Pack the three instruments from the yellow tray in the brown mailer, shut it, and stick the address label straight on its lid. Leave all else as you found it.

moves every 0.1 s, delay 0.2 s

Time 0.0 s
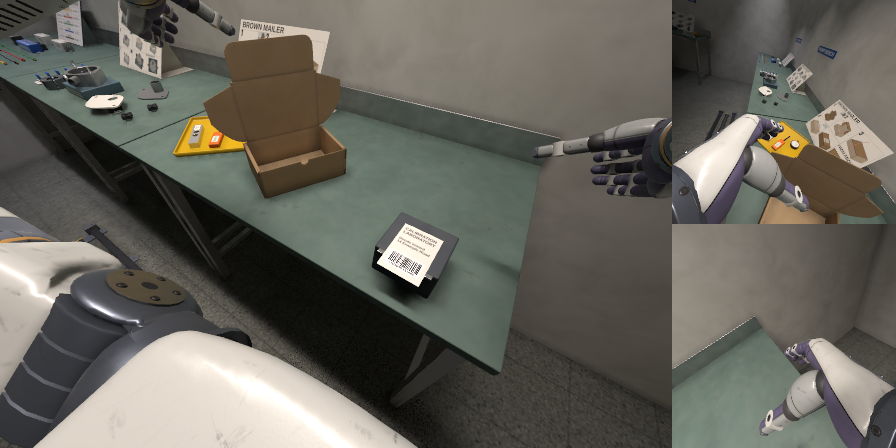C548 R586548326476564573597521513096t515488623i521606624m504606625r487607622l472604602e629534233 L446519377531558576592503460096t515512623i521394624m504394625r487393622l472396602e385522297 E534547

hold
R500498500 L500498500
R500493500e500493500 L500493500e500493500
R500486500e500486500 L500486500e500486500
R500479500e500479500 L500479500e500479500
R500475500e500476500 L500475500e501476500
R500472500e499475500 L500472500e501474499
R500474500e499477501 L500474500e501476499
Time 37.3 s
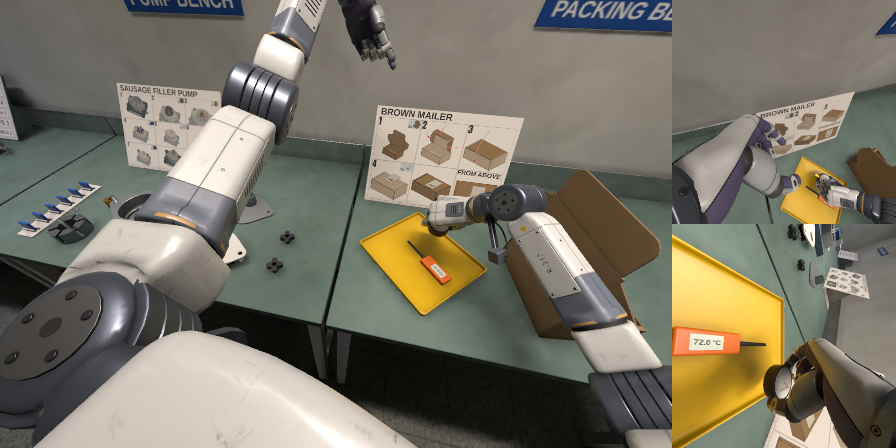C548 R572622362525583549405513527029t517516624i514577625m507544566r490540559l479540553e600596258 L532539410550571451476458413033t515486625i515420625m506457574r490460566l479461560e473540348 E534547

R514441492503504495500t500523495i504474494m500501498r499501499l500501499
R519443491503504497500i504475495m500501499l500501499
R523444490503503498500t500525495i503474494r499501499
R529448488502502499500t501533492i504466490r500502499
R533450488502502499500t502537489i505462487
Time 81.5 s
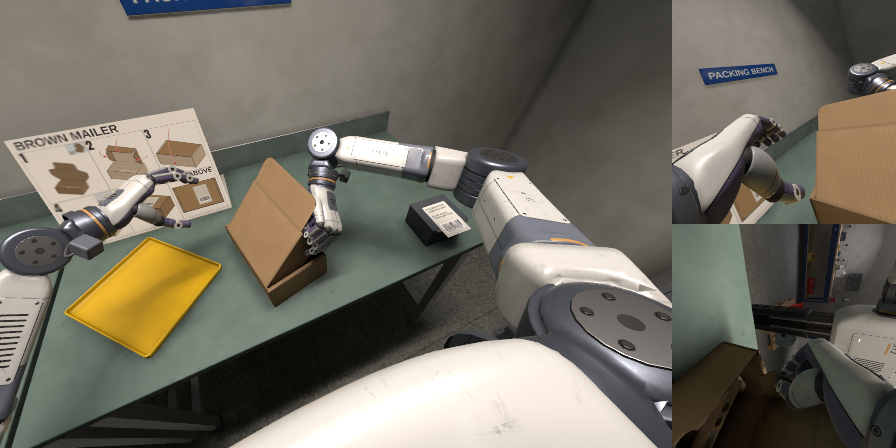C549 R485613329439568459563510423000t518543621i517555623m506545563r490543556l478542551e571573340 L424593343550570550486564425079t515500624i521406625m504406625r488406622l473405607e387608229 E474549

L533530474511516506500
L534532480511517505500t500502500i500498500m500498500r500498500l500497499
L529529488509516504500
L523523495508514503500
L516517502505510501500
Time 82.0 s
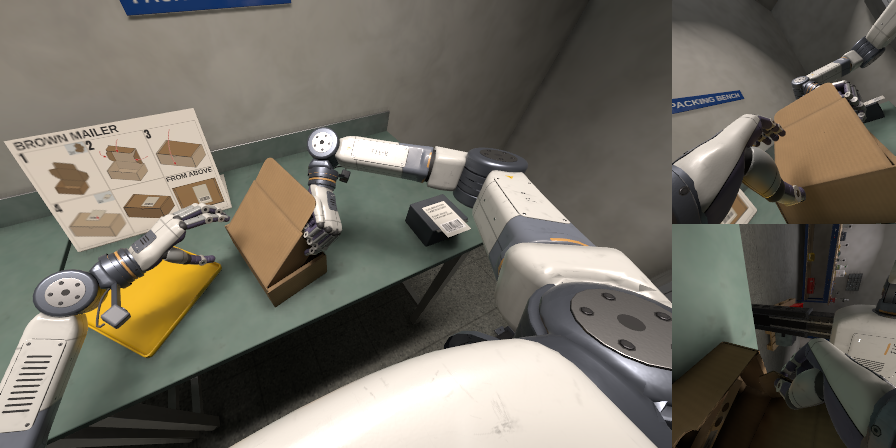C549 R485613329439568459563510423000t518543621i517555623m506545563r490543556l478542551e571573340 L439606329557566550461574446085t515503624i521404625m504404625r488403622l473403606e394618218 E474549

L513514506503506500500t500499500
L511512509501502499500l500501500
L511512510
L511512510500500499500
L510510509501500499500
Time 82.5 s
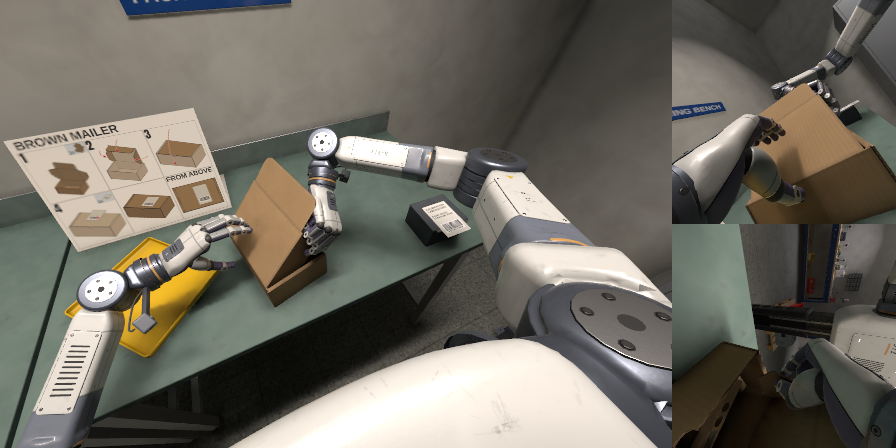C549 R485613329439568459563510423000t518543621i517555623m506545563r490543556l478542551e571573340 L447614331562563547454578456085t515503624i521403625m504403625r488403622l472403606e402623221 E474549

L506507505
hold
hold
Lm500501500
Rt508531480
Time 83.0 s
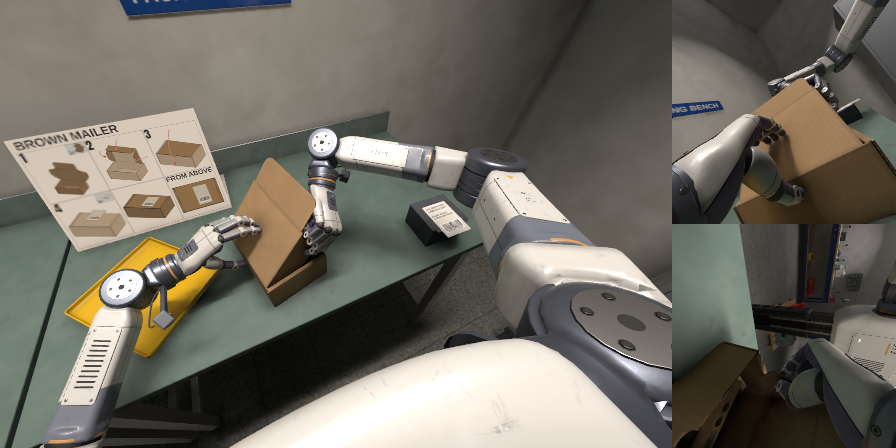C549 R485613329439568459563510423000t518543621i517555623m506545563r490543556l478542551e571573340 L450617333562562548455578457085t515503624i521403625m504403625r488403622l472403606e406625224 E474549

hold
hold
L499501501m500501500
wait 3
R500503500t508527485i507471484
R501503499t506519491i504479490
Rt502507497i501493497
R501502498t500500499i500501500
R501502498t500498500i500503500
R502501498t500499500i500500499
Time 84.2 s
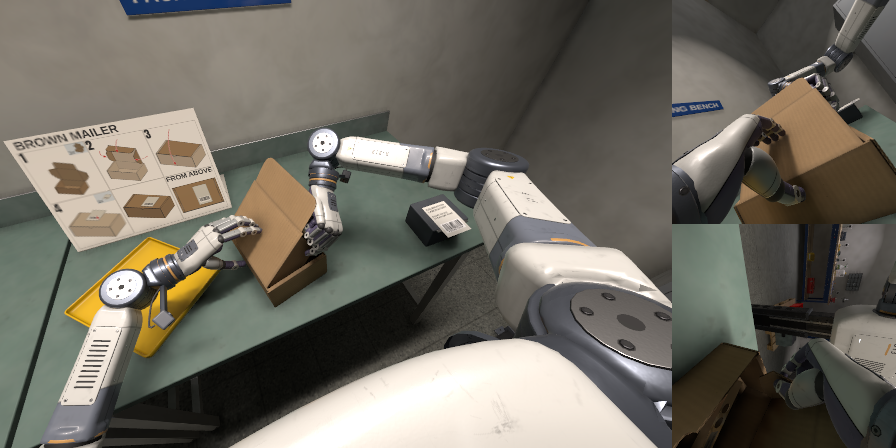C549 R486613329439568459563510423000t518542622i516556624m506545563r490543556l478542551e572573340 L450617333562562548455578457084t515503624i521403625m504404625r488403622l472403606e406625223 E474549

R505496501t500498500i500501500
R510491504t500498500i500501500 L500501501
R515485507501501501500
R517483507500502503500i500498500
R515484504499506508500t500501499 Lm500501501
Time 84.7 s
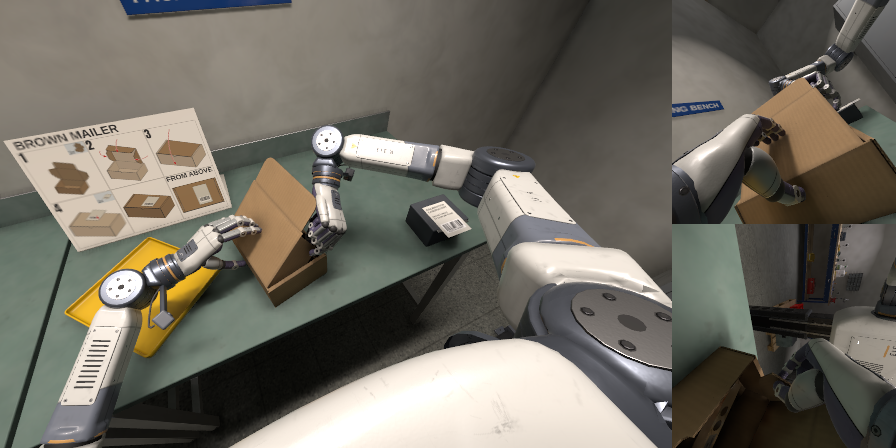C549 R489610330439569460563510423000t518538622i516558624m506545563r490543556l478542551e576571339 L450617333563562548455579457084t515503624i521403625m504403625r488403622l472403606e406625223 E474549

R513488501498509513500t497494502i499505501m500499512r500497510l501497509
R513488498498512516500t497492503i499505502m500499508r500498507l501498506
R513486496497513516500t498494502i499503501m500500509r500498508l500498507
R514482496497514515500t500502500i501496499m500500502r500500502l500500502
R514480497496514514500t499500500i500499500m500500502r500500502l500500502
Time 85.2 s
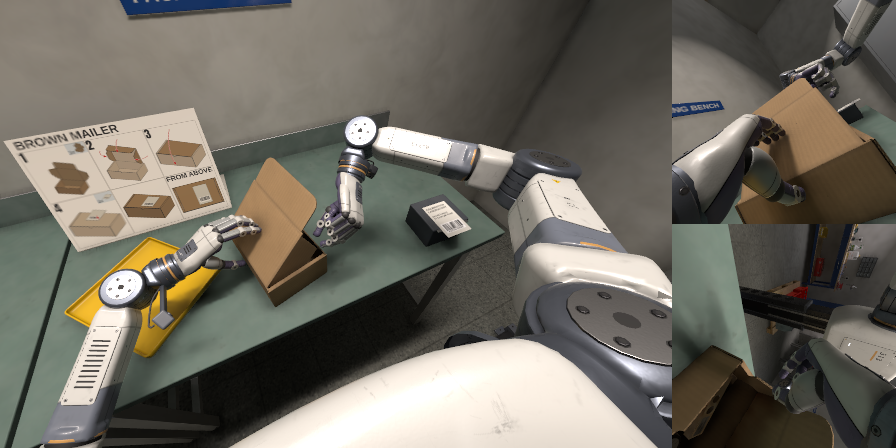C549 R495603330423556468549519415005t515533624i515562625m507544571r490541563l479539557e588570334 L450617333563562548456579457084t515503624i521403625m504404626r488403622l472403606e406625223 E474549

R514479499496515513500i500501501m500500501r500500501
R513479501495516513500t500499501i499502501
R511479503495516512500
R509479505494517511500
R507479507494517510500
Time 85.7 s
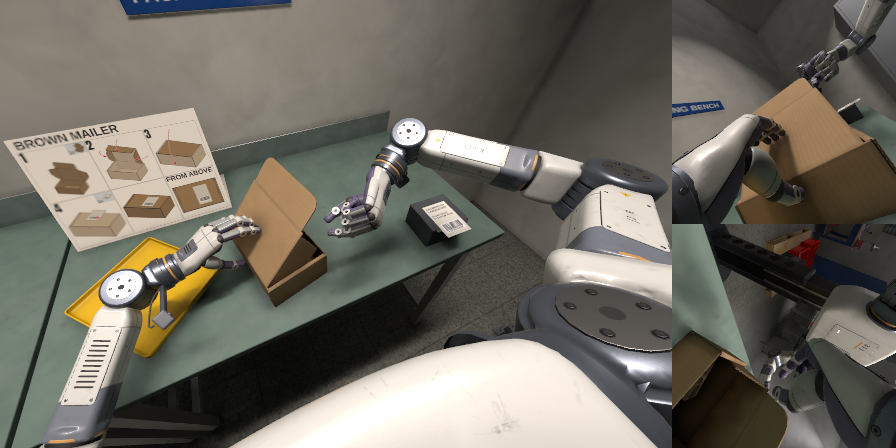C549 R501592330407535487521521404005t515532624i515562626m507544574r490540566l478539560e607567322 L450617333563562548456579457084t515503624i521403625m504404626r488403622l472403606e406625224 E474549

R506480508494517510500i500499500 Lm500501500
R504482510493518509500
R502483512493518508500t500501500
R499485514492518507500 Lm500501500
R497487515493518507500i500499500
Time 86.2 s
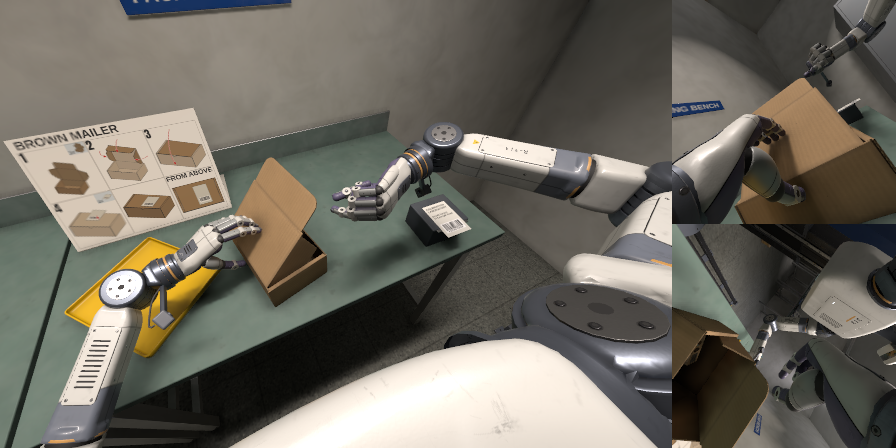C549 R503582335403519513489511401005t515533625i515561626m507544574r490540566l478539560e618560310 L450617333563562548456579457084t515503624i521403625m504403625r488403622l472403606e406625223 E474549

R496488515492519506500
R495489515492519505500t500501500 Lm500501500
R493490515492518504500
R491491515491518504500i500499500
R490493514491518503500
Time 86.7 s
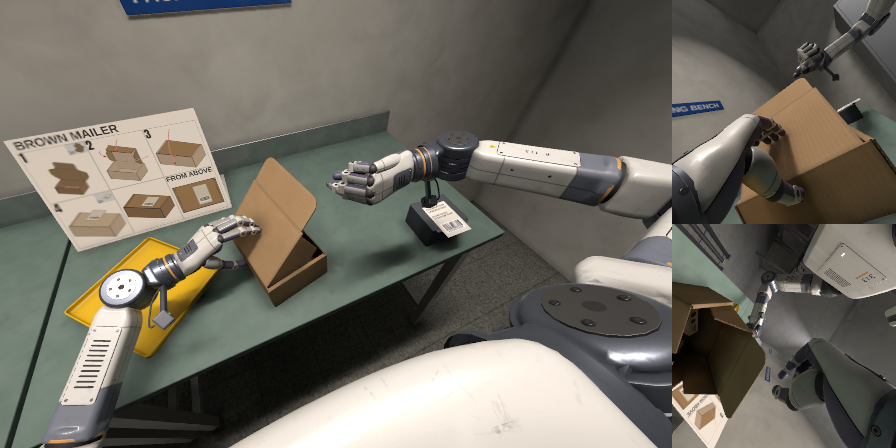C549 R501575344411514544455495411003t515534625i516560626m507544574r490540566l478539560e623556304 L450617333563562548455579457084t515503624i521403625m504403625r488403622l472403606e406625224 E474549

R489495514491519502500
R488496513491519502500
R488496512491519502500t499501500i500499500
R487497511490518501500 Lm500502500
R487498511490518500500t500501500
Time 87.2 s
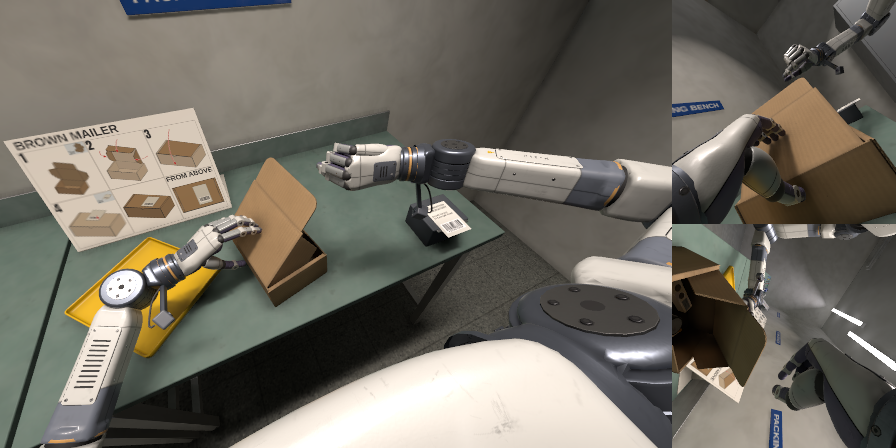C549 R497573351426518565432481429002t515534625i516559626m507544574r490540566l478539560e622556305 L450617333563562548455579457085t515503624i521403625m504403625r488403622l472403606e406625224 E474549

R486499510490518500500e489513515
R486500508490519500500t500501500
R486501506490518499500
R486500506490518498500i500499500
R487501505490518498500 Lm500502501
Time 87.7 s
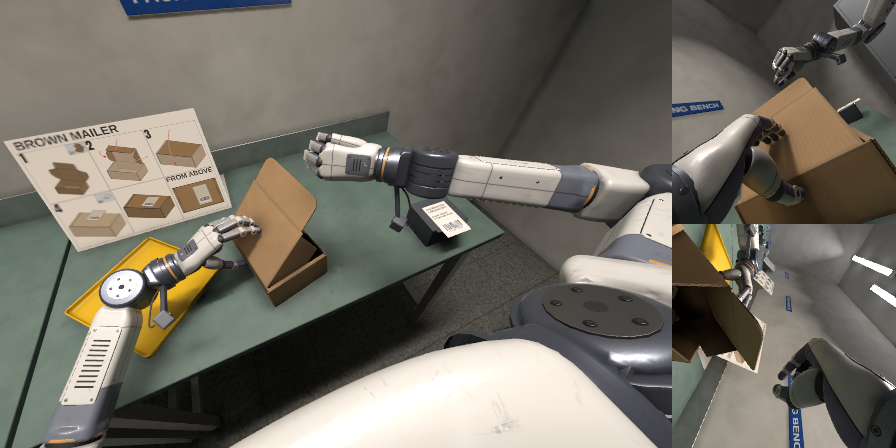C549 R490573357452533581413470460000t515536625i516558626m507544574r490540566l478539560e616564313 L450617333563562548455578457084t515503624i521403625m504404625r488403622l472403606e406625224 E474549

R487503504489518498500t500501500
R488503503489518497500
R488503503489518497500i500499500
R489503502489518496500
R489504501489518496500t500501500
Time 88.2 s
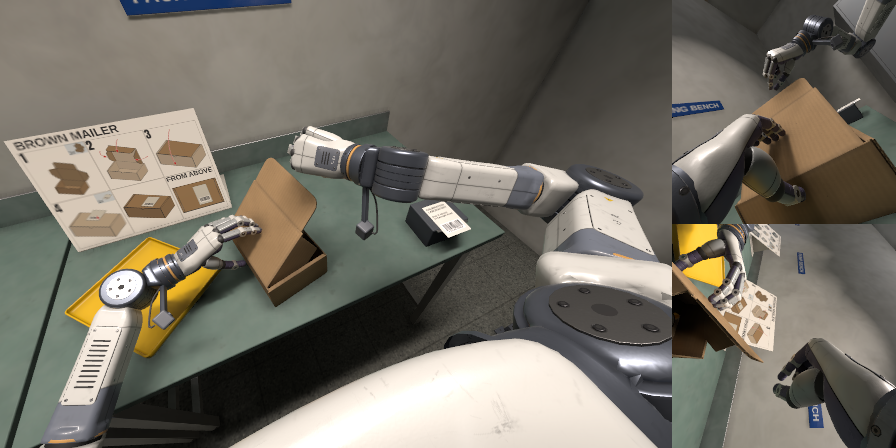C549 R486574358476548584405469490000t515537625i516557626m507544574r490540566l478539560e604571323 L450617333563562548455579457084t515503624i521403625m504404625r488403622l472403606e406625224 E474549

R491504500489518496500
R492504500489517496500i500499500
R493504500488517495500e455499518
R494504501488516495500t500506500i501494500e459495515
R496504501490514495500t501511496i502489496m500500499r500500499l501500499
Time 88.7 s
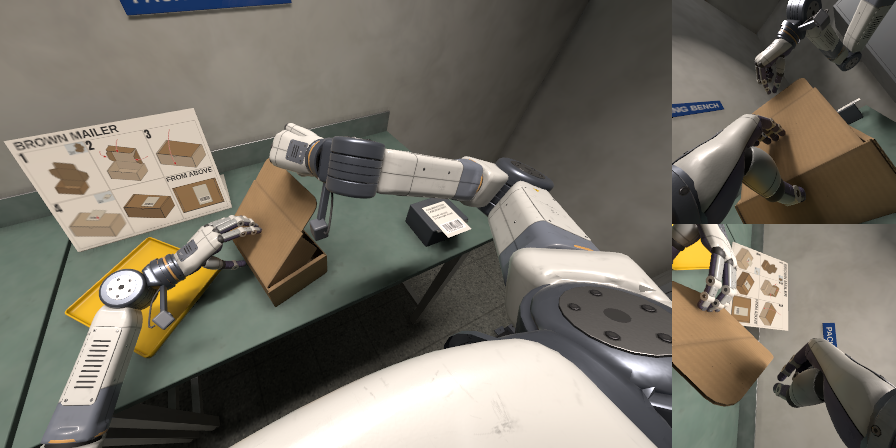C549 R482577358503564577406477523000t515538625i516556626m507544574r490540566l478539560e581576335 L450617333563562548455579457084t515503624i521403625m504404626r488403622l472403606e406625223 E474549

R498503501492512496500t503527488i505474487m500500497r500500497l501500497
R499502500495507497500t504531484i506470483 Lm500502500
Rt502521490i504479490m500500497r500500497l501500497
Rt502512495i502488495m500500497r500500497l501500497
Rt502502498i501497499m500500497r500500497 Lm500502500
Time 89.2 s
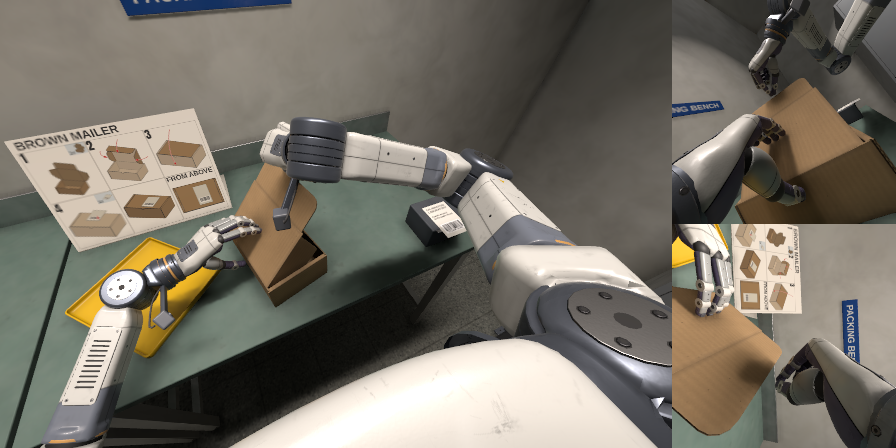C549 R481579358521573565411488544000t514543624i517551625m507544571r490540563l479539556e566575341 L450617333563562548455579457084t515503624i521403625m504403625r488403622l472403606e406625223 E474549

Rt501501499i501499500m500500497r500500497l500500498
R500504501t501501499m500500497r500501498l500501499 L500501501500500500500t500499500i500501500m500503500r500501500l500500501
R501512501499501500500 L501501501501500498500
R502518502499501501500m499500500r500501500l500501500 L501500501502500497500i500501500r500502500l500501501
R503519503498501502500m500500501r500501501l500500501 L501500501i500501500m500503500
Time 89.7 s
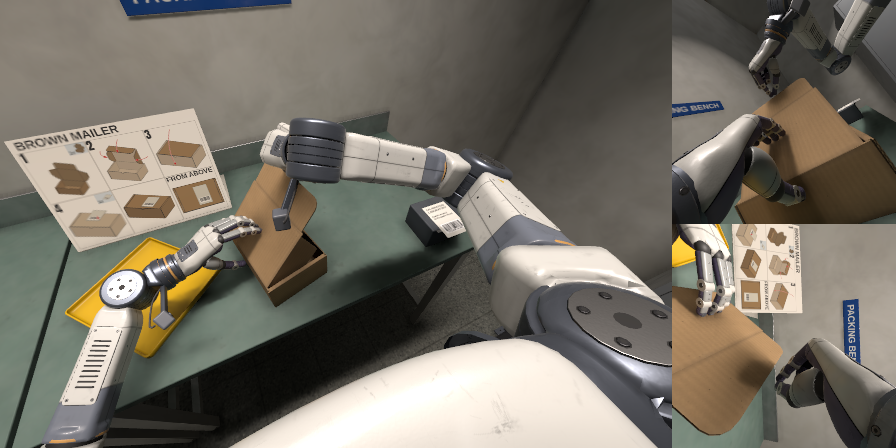C549 R481579358521573565411488543000t515541623i517553626m507544566r490540559l479540554e566575341 L450618333563561548456579457083t515502624i521404625m504404625r488403622l472403606e406625224 E474549

R505518503497500504500t500503499i500498499m500500502 L500500501501500499500
R506518504495500506500
R506521505494499508500 Lm500501500
R506523505493499508500 Lt500499501m500499500
R505526504492499509500 Lm500498500
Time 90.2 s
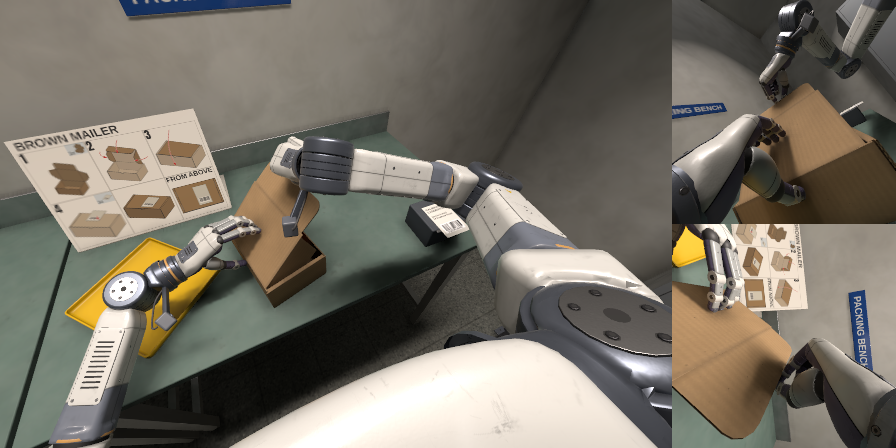C549 R483588360517578561412484545000t514540623i517552625m506544568r490541560l479540554e571580338 L450617334564558549458581459081t515502624i521405625m504407625r488405622l472404606e408626223 E474549

R503528502491499510500
R499531499490499511500t501503499 Lt500496501
R496534497489499512500 Lm500499500
R492535494488499513500e517513486 Lt501493501
R490533493488499514500 Lt501492501
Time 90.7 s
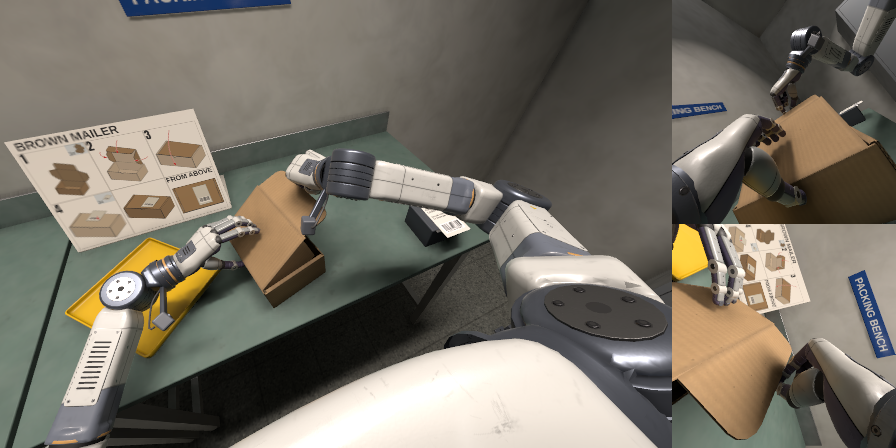C549 R485601362501588548417474549000t514541623i517552625m506544568r490541560l479540554e585586330 L449617333564559549457580458086t515506624i521405625m504405625r488405622l472404606e407626223 E474549

R489529491488499515500 Lt500493501
R487526489487499517500
R485522488487499517500 Lt500493501
R484517488488500516500
R486513489490500513500 Lm500502501
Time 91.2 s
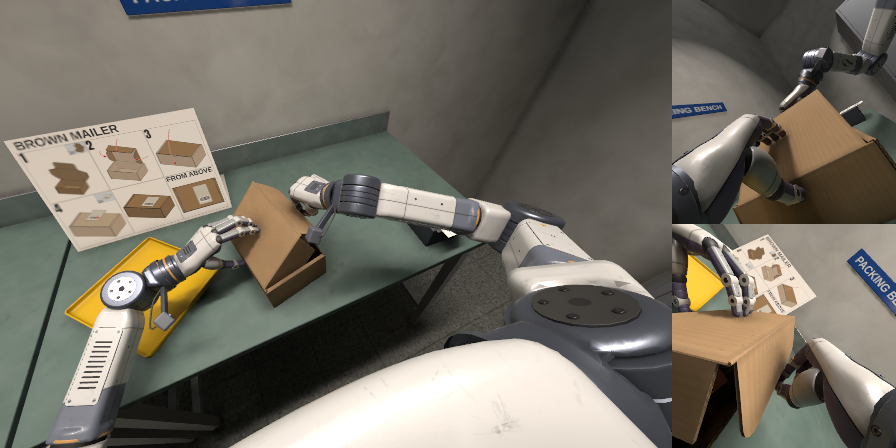C549 R480614357480593531423465554000t515541623i517552625m506544568r490541560l479540554e590591324 L450617334564559549458581459084t515503624i521405625m504404625r488405622l472404606e408626223 E474549

R490508492493500509500
R499501500498499502500 Lr500499500
R511494509504499495500 L502500501499501500500
R521485517508500491500i500497499 L501500501499501501500i500499500l500499500
R525476519509500490500
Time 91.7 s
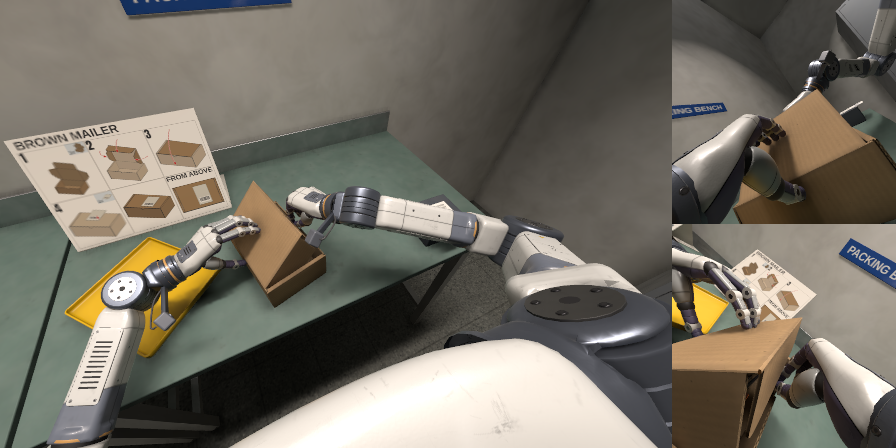C549 R477617355468592522428462557000t515541623i517552625m506544568r490541560l479540554e592595320 L450617334564559549458581459083t515502624i521405625m504404626r488404622l472404606e408626223 E474549

R522466517507500491500t501503499 L501500500499500501500t499495500
R516458512 Lt499496500
R508456507501500498500 Lt500498500m499501499
R502459502501500499500e497480511 Lt500499500
R499470499 Lt500500501m500500499
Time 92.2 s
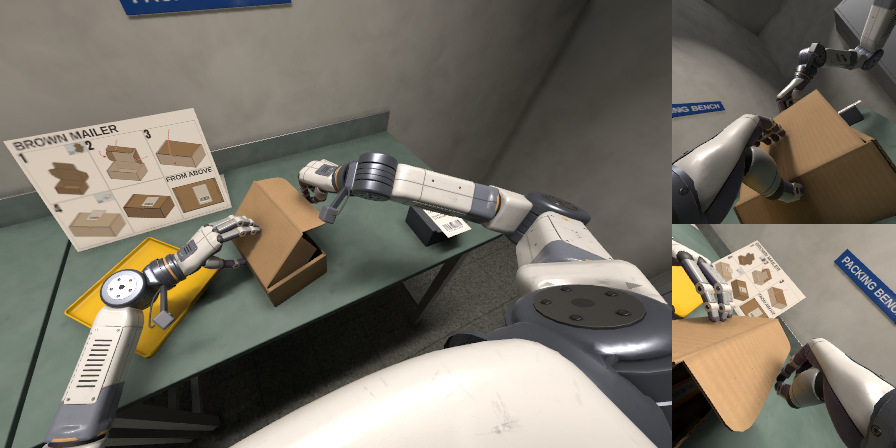C549 R486603362478593530424465554000t515541623i517552625m506544568r490541560l479540554e596585323 L450617333564560548457580458079t515498625i521404625m504405626r488404622l473404607e407625224 E474549

R499485499 Lt500501500m500499500
Lt500501500
Lt500502500
Lt500502500m501499501
Lt500502500
Lm501498500
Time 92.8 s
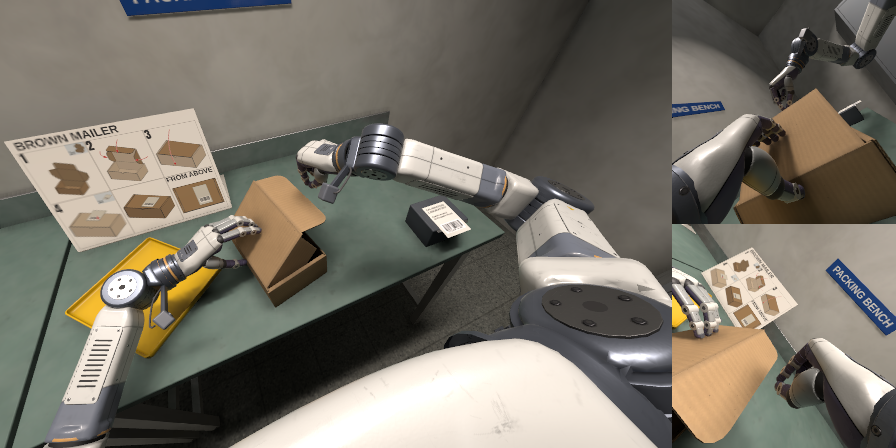C549 R486593362479593531423465554000t515541623i517552625m506544568r490541560l479540554e595580327 L450617334564560548457580458082t515501625i521404625m504405626r488404622l472404607e407625224 E474549

R496500498501500498500 L500500500500500501500m500498500
R489501493504500495500 L500500500499499502500
R484502488505500494500
R482505487503500496500
R486509490500500499500 L499501500500500499500t501499500i500502500m500501500
R493513494497500503500 L500500500501500499500t501494501i500504501m500503500
R498516497494500508500 Lt501488501i500507501m500504500
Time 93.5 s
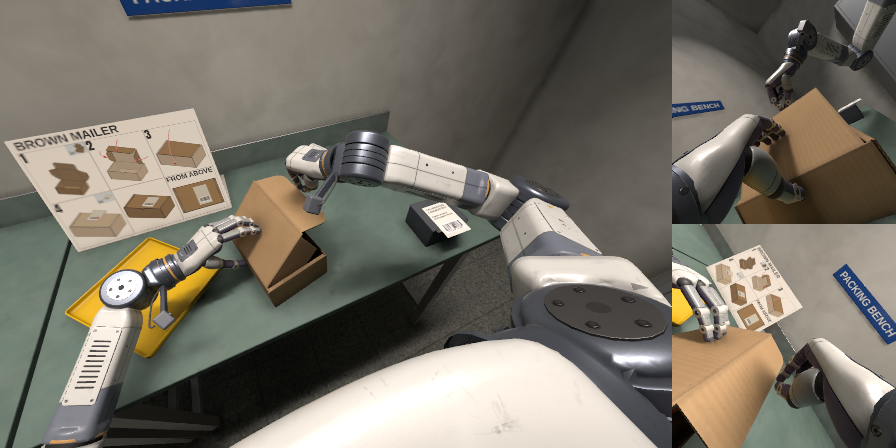C549 R482594359485592535421467552000t515541623i517552625m506544568r490541560l479540554e588583330 L450617333563561548456579457084t515502625i521404625m504403625r488404622l472404607e407625223 E474549

R500517499491500512500 L501500500t500502499i500498500m499500500
R499517499488500515500 Lm500499500
R498517498487500516500 Lt500507499
R496517497487500516500 Lt500503500
R495518496488500516500 L501501501499500501500
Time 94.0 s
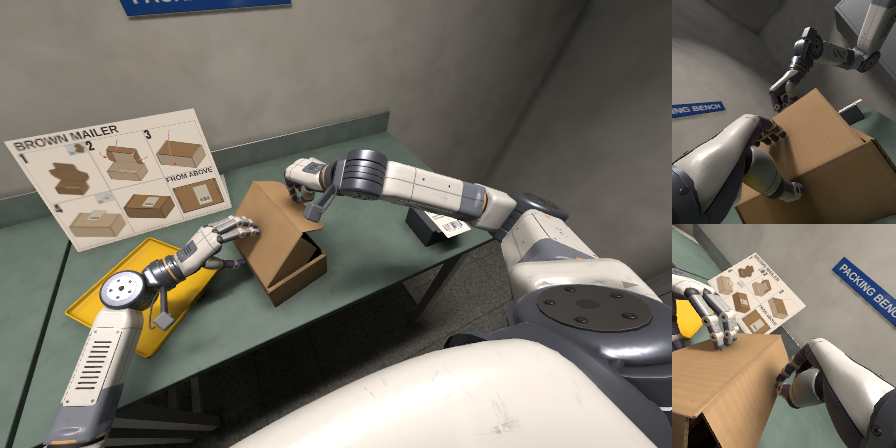C549 R479601356472593525426462556000t514541623i517553625m506544568r490541560l479540554e591588326 L450617333563560549456579458080t515500625i521406626m504405625r488404622l472404607e407625223 E474549

R493517495488500516500 L501501502497500503500t500499500
R493516495487500516500 L502501502496500505500
R494514496487499516500t503518493i504482492r499500501l500500501 L504502503495499508500t500497500i500501500m500501500l500499500
R497515498488499515500t505533483i507468481m500500499r499500500l500501500 L506504504492499512500t500499500m499500500
R501515501489500514500t507540475i510461472m500501498r500501498l500501498 L507505505489499515500t500497500m499502500r500501500
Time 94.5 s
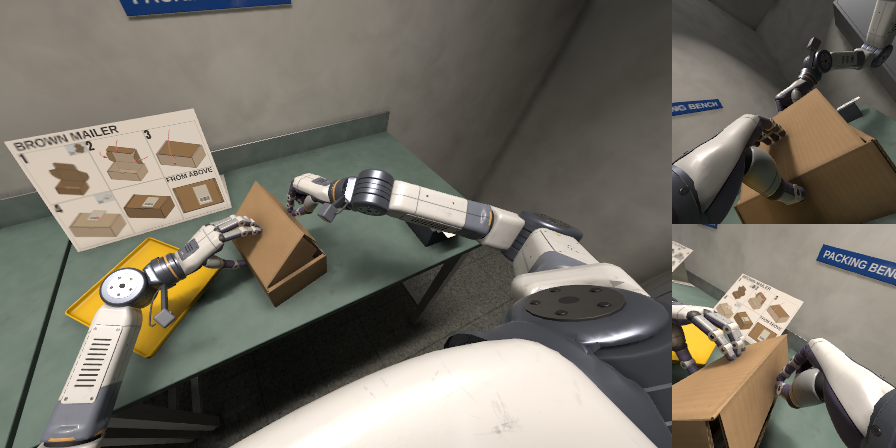C549 R475610354445583504438457566000t515541623i517552625m506544568r490541560l479540554e597595317 L450618334560565547453576455083t515502624i521404626m505404625r488404622l472404607e404623225 E474549

R504515503491500512500m500500497 L507506505488499517500t499500500m500501501
R505515504493500510500t509537476i509461472m500500497r500501497l500501498 L506507505489499516500t499500500i500501500l500501500
R504513504495500508500m500500497l500501498 L505507504491499513500t500501500
R502509503496500505500t511535478m500501498r500501498 L504507503493499509500
Rt510522487i504483487m500500498r500501498l500500498 Lm499501501
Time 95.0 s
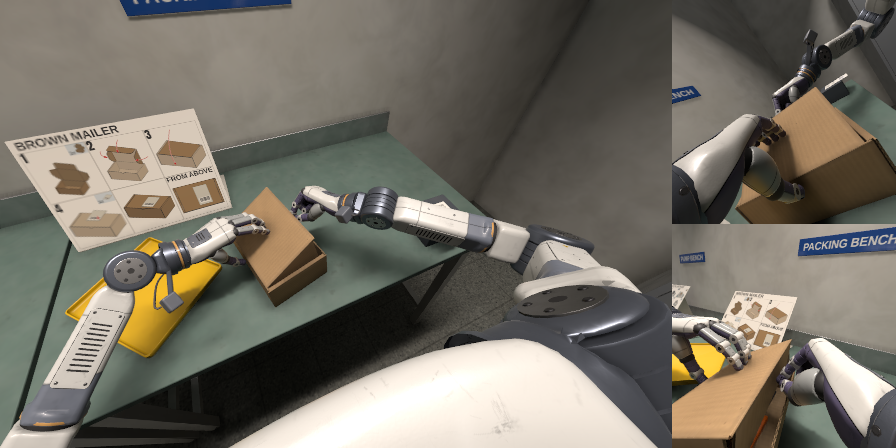C549 R476616354430571492447456572000t510547621i517551625m506544565r490542558l478541553e600596313 L452619335543582537440557445080t515500624i521406626m504405624r488405622l472404607e397617230 E474549

Rt508513494i502494496m500501498r500501498l500501498
Rt507505498i501501501r499501498
R498499500t506498502i500507505m500501498r499501498l500501498 Lm499500501
Rt505490505i499514508m500501498r500501498
R503496502t504486506i499518508m500498499r500500499l500499500
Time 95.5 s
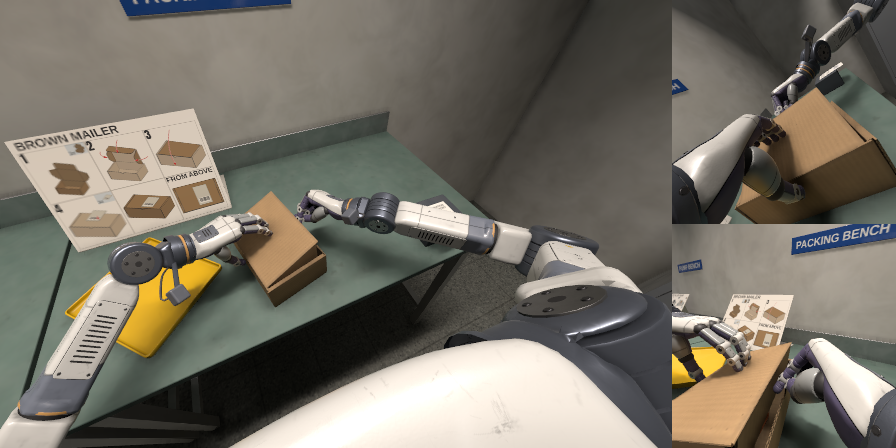C549 R477618355427568489449456574000t510557616i520533616m506548563r490544555l478543550e601595313 L453620336537587534436550441080t515501624i521406626m504406625r488405622l472405606e395615233 E474549

R513491506m500497501r500499502l501498503
R521486509t503490504i500514505m500497504r500498504l501498504 L502504501497501503500
R525484510m500498504r500498505l501499504 L503506502494500508500m499499502
R523484510497504499500i501509504m500499504l501499503 L504506503491500512500m500500501r500501500
R518484508493509497500t503490503i501510504m500499505r500499504l501499504 L504508503489499516500
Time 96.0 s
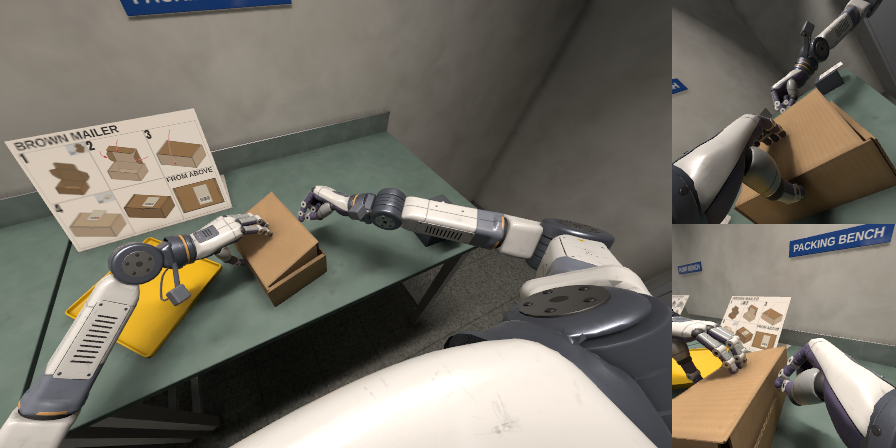C549 R482615357427568489449456574000t509549620i519544621m506545564r490542557l478541552e607586314 L453621336536588532435548441080t515501624i521406626m503406625r488405622l472405606e395614235 E474549

R513483507490513496500t503487503i501513504m500500506r500500504l500500503 L504507503489499516500t500497500i500501500m501500499r500501500l500500501
R513477509489516496500t503487503i501513504m500500506r500500503l500500503e504502495 L503506502491500514500t500490501i500504500m501502499
R515471510488517497500i500507502m500500504r500500502l500500503e504494499 L501502501495500508500t500501500i500499500m500500499l500502501
R517465510488517498500t501498501i498502501r500500502l500500502 L499496499499500501500t500503500i500499500l500499500
R518462508488517499500t502502499i498497498r500499503l501499502 L496488496503500495500t500507499i500496499m500498500r500498500l500498499
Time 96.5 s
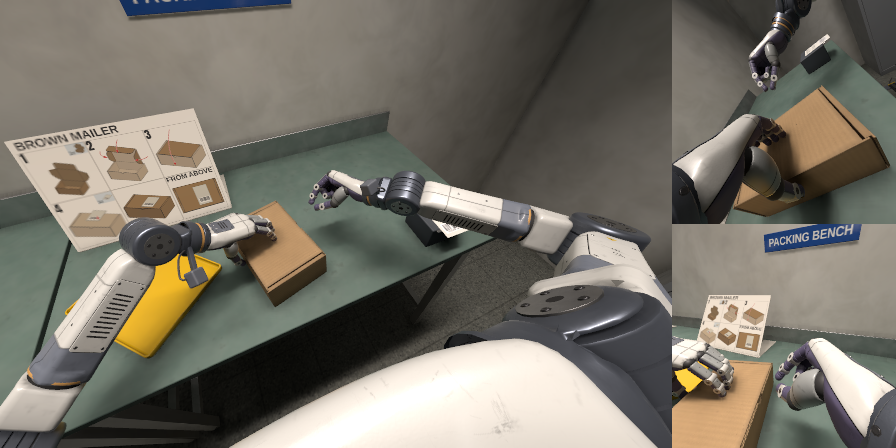C549 R490607360429570493460468586000t512537623i521557626m506544572r490541562l478540556e610585310 L454623336515597519428524435075t515497625i521407626m504406625r488406622l472405607e394609244 E474549

R520460507488517499500t501499500i497499499 L493480493507501490500t500503500i500498500
R522460506488517500500t501499500i499500500 L490474492508501492500t500502500
R524459506489517501500t501499501i499501501 L488472492507502499500
R526460505489517502500t501503499i499497498 L486470494505502508500
R529462504489517502500t501501500i499501499 L482468494503502516500l500501500
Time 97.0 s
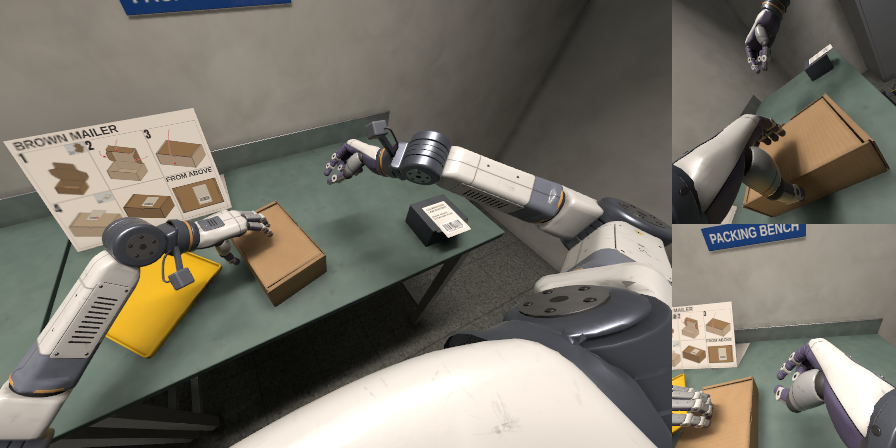C549 R501586365428570500490490599002t513534624i518558626m506544574r490540566l479539559e614575311 L451615334522594525430533437083t515502625i521404626m504405625r488404622l472403606e391608239 E474549

R530464501489516503500i498502500 L480472495501502520500t500498500i500501500m500501500r500501500
R532466500489516504500t501499501 L480481496501501521500t500492501i500504501m500503501
R533468498489517505500t501502500i500498500 L483492498500501520500t500497500i500501500m500502500
R535471497489517505500t501499500i500501500 L486502500499501520500t500501499m500499500
R536475496489517505500 L490508501497502518500t500504499m500499500
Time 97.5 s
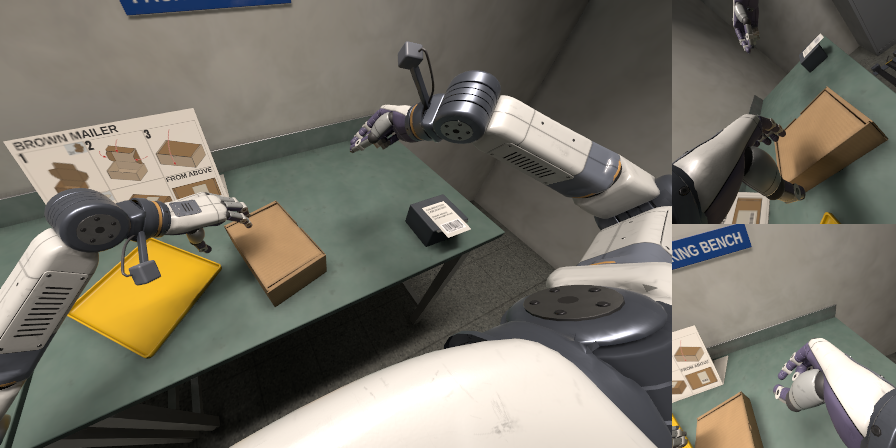C549 R514569366426567507516507599001t514535624i516559625m506544574r490540566l479539559e618565309 L442603332499596529421517441079t515499625i521406626m504406625r488405622l472404606e385598243 E474549

R537480495490516506500e521433455 L496510501497502514500
R538484493490516506500t500498500e517433448 L499508501498501509500
R539487491490517507500e512446446
R539491490490517508500i500501500
R539496489490516508500
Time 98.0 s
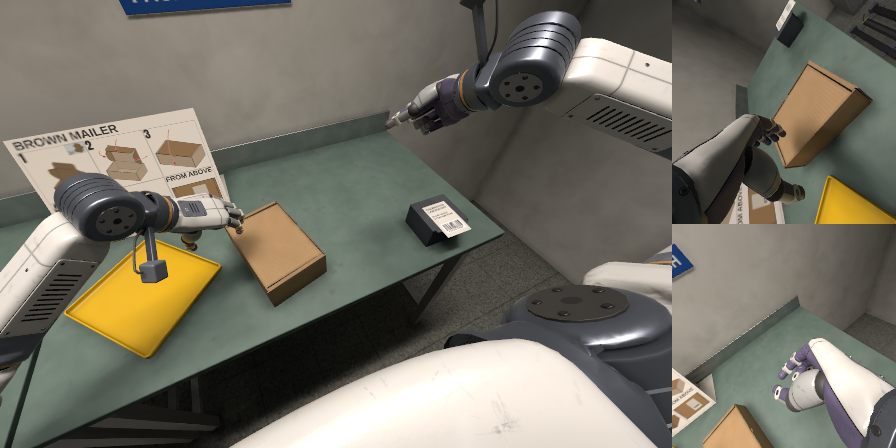C549 R531557364423562518541526587003t515534624i516560625m506544574r490540566l479539559e628538292 L437606332474593526418494442080t515501624i521406626m504406625r488405622l472404606e384593248 E474549

R540501489490516509500
R540507488490516509500
R539512487491516510500t500499500i499502500
R538517486491515510500
R538523486491515510500t500499500
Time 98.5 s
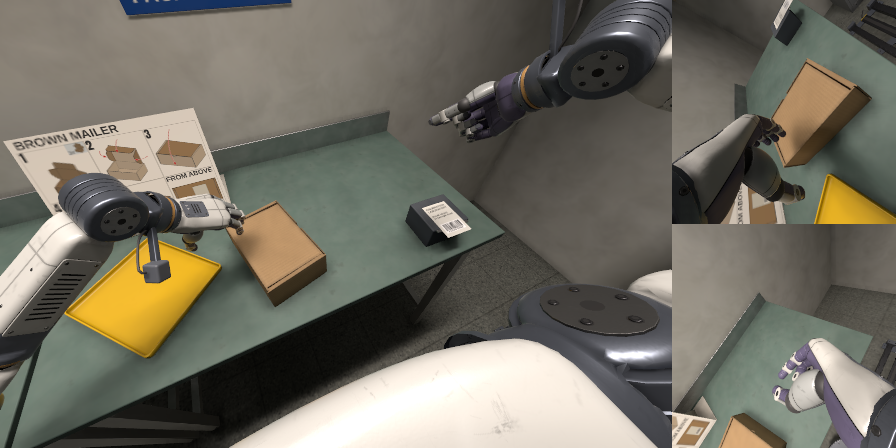C549 R551556360422554530558547566004t515533624i516560625m506544574r490540566l479539559e630525267 L437606332474593526419493442080t515501624i521406626m504406625r488405622l472404606e384593249 E474549

R536528486491514511500
R535533486491514512500t500499500i500501500
R534538486491514512500
R532544486491513513500t500499500
R530549486491513513500i500501500
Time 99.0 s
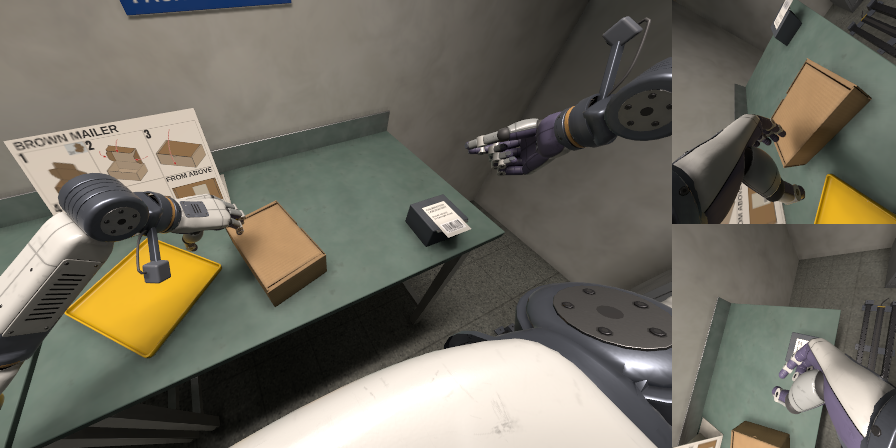C549 R569567353421544543561567542006t515532624i515562625m506544574r490540566l479539559e629524248 L437606332474593526419493442080t515501624i521406626m504406625r488405622l472404606e384593249 E474549

R528552487492512514500t500499500i500502500
R525555488492511515500
R521557490492510515500t500499500e507524496
R518558492493510516500
R514557493493509517500t500499500i499501500
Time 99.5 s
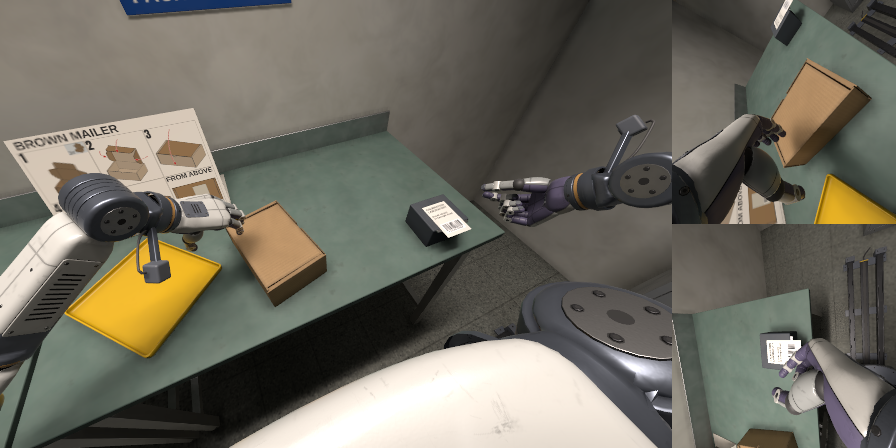C549 R584590347422532554548585520008t515531624i516563625m506544574r490540566l479539559e629529240 L437606332474593526419493442080t515501624i521406626m504406625r488405622l472404606e384593249 E474549

R511555494494508518500
R507550496494506518500t500499500
R504543498495505519500i500501500
R500532500496503518500t500499500
R498520501497502516500
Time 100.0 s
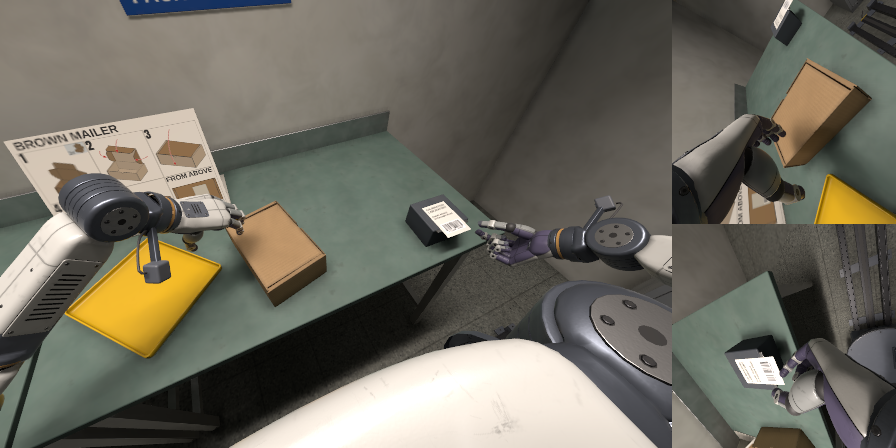C549 R590617344423514563522597505009t515529624i515564625m506544574r490540566l479539559e633548240 L437606332474593526419493442080t515501624i521406626m504406625r488405622l472404606e384593248 E474549

R498510501498501511500
hold
hold
hold
hold
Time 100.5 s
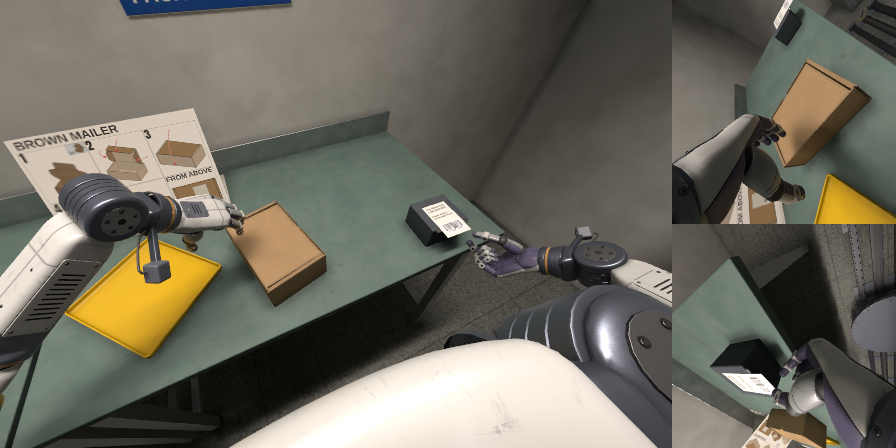C549 R590626345424499565499600501011t515529624i515564625m506544574r490540566l479539559e632564239 L437606332474593526419493442080t515501624i521406626m504406625r488405622l472404606e384593248 E474549

hold
L501500500
hold
L501500500
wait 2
R494500505
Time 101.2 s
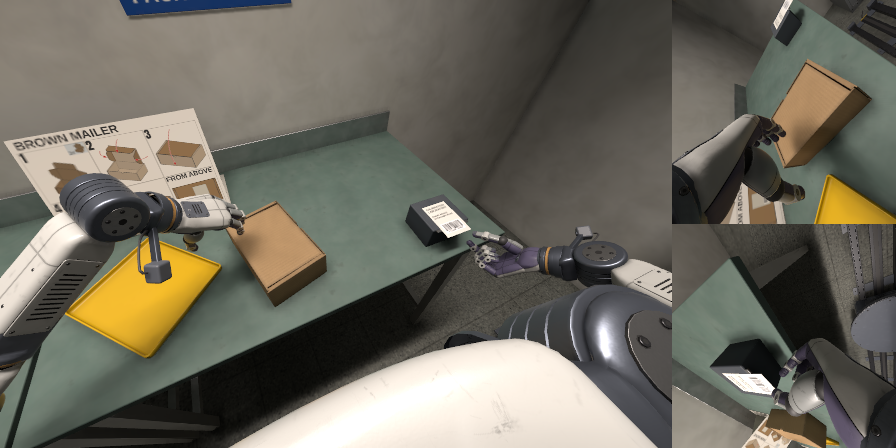C549 R590626345424500565500600500011t515529624i515564625m506544574r490540566l479539559e632563239 L437606332474593526419493442080t515501624i521406626m504406625r488405622l472404606e384593249 E474549

R489500510
R486500512
R487501511
R488500510
R489500509
R493500506
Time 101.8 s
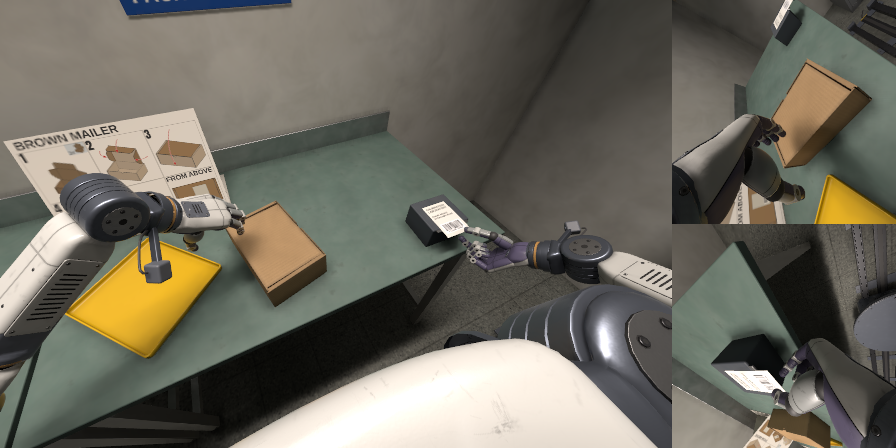C549 R585626349424500565500600500011t515529624i515564625m506544574r490540566l479539559e633563245 L437606332474593526419493442080t515501624i521406626m504406625r488405622l472404606e384593249 E474549

hold
R500500500
Rt500504500i500497500
hold
Rt500504500i500497500
Rt500503500i500496500
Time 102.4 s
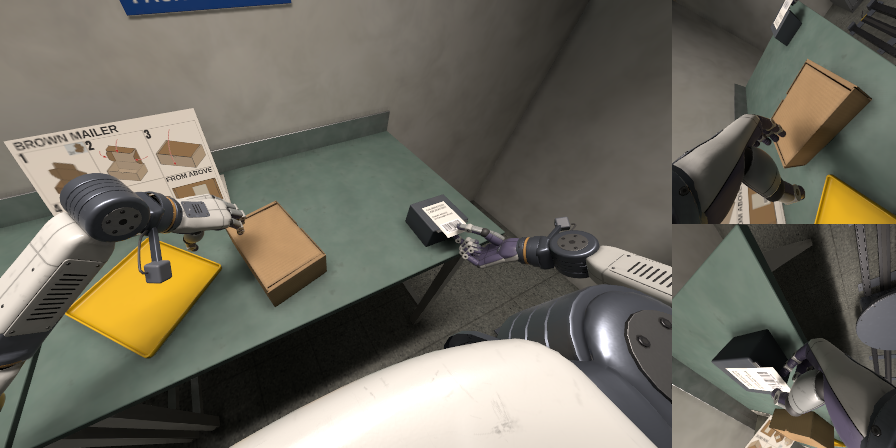C549 R583626351424500565500600500008t515530624i515563625m506544574r490540566l479539559e634562248 L437606332474593526419493442080t515501624i521406626m504406625r488405622l472404606e384593249 E474549

Rt500503500
Rt500503500i500496500
Rt500503500i500496500
Rt500503500i500496500
Rt500503500i500496500
